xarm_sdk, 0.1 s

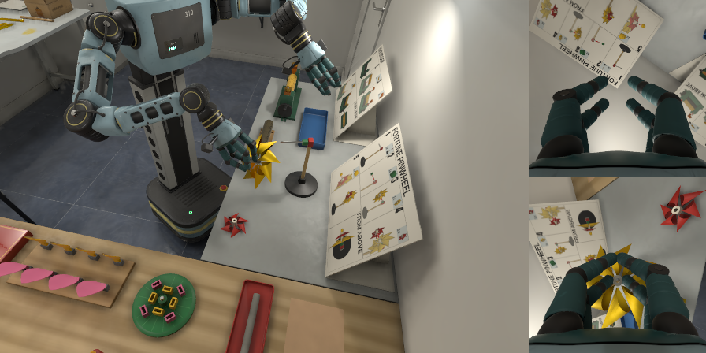R 598 -172 969, 66 20 -73, -69 -24 -69, 0, tips 19 -8 130, 19 6 131, -19 13 132, -19 -14 131. L 651 120 1112, 72 15 -68, -60 62 -50, 25, tips 19 21 131, 19 -20 131, -19 -21 131, -19 21 131. Base. Camera 998 -602 1535, -42 54 -73, 75 66 6
right.set_servo_cartesian([598.0, -172.2, 968.9, -136.7, -1.1, -71.8])
right.set_gripper_position(0)
right.move_thumb(18.6, -7.5, 130.4)
right.move_index(18.6, 5.7, 130.5)
right.move_middle(-18.6, 13.3, 131.6)
right.move_ring(-18.6, -13.7, 131.5)
left.set_servo_cartesian([651.3, 119.5, 1112.4, -143.4, 32.2, -114.1])
left.set_gripper_position(189)
left.move_thumb(18.6, 20.7, 131.2)
left.move_index(18.6, -20.3, 131.2)
left.move_middle(-18.6, -20.6, 130.9)
left.move_ring(-18.6, 20.8, 131.3)
base.move(0.0, 0.0, 0.0)

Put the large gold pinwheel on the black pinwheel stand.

right.set_servo_cartesian([578.2, -144.5, 966.4, -135.5, 7.6, -81.7])
right.move_thumb(18.6, -6.6, 129.5)
right.move_index(18.6, 2.4, 128.6)
right.move_middle(-18.6, 7.3, 129.5)
right.move_ring(-18.6, -7.3, 129.4)
left.set_servo_cartesian([651.4, 119.3, 1112.1, -143.3, 32.2, -114.1])
left.move_index(18.6, -20.4, 131.1)
left.move_middle(-18.6, -21.0, 130.9)
left.move_ring(-18.6, 20.9, 131.2)
base.move(0.1, 0.0, 0.0)
